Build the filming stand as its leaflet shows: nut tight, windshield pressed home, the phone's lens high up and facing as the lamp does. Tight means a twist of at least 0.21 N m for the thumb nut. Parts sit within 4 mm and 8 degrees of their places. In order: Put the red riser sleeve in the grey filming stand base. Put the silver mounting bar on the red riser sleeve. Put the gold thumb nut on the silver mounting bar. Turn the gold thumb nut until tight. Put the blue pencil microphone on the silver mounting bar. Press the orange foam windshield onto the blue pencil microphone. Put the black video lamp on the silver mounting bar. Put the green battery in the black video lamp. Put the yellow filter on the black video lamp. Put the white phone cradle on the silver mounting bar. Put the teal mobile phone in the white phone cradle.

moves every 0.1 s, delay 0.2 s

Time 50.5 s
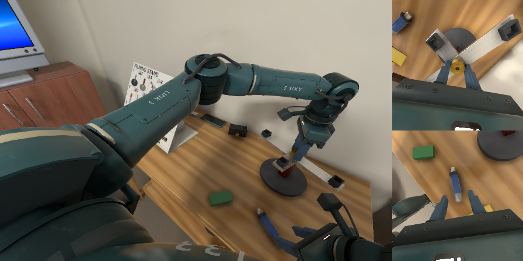C539 R556612282481587546593500538048e622568206 L581593334502600500534500594032e506533331 E539539

L500500500500523500500
L500500500499543500500
L500500501499553500500
L500500501499555500500
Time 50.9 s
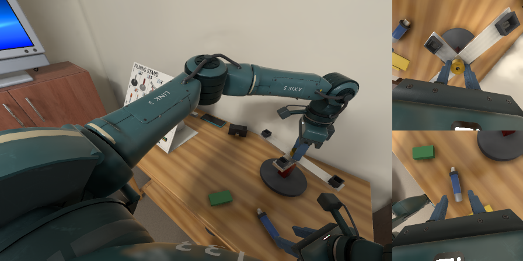C539 R556612282481587546593500538048e622568206 L581593334501600500553500585032e506533331 E539539

L500500501500555500500
L501500501499555500500
L501500501499555500500
L501500501500555499500
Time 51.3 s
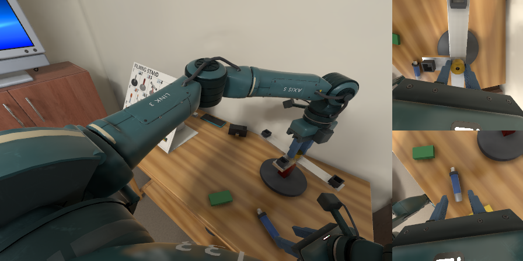C539 R556612282482587546593500538048e622568206 L581593334500600498599500511032e506535331 E539539

L501499501500555499500
L501499501499555499500
L502499501499555499500
L502499501499555499500
